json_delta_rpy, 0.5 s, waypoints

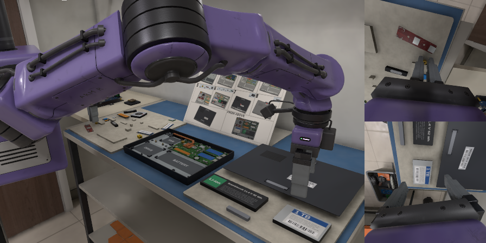R 555 -407 117, 0 0 -100, 87 50 0, 94. L 307 497 35, -1 0 -100, -26 97 0, 13. Base. Camera 94 -742 445, 44 83 -35, 87 -48 -4

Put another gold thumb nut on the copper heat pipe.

{"right": {"position": {"x": 0.1, "y": 0.2, "z": -0.2}}, "left": {"position": {"x": -0.9, "y": -0.2, "z": -11.9}, "rotation": {"roll": -0.1, "pitch": 0.0, "yaw": 0.5}}, "base": {"forward": -0.1, "left": 0.1, "turn_left": 0.0}}
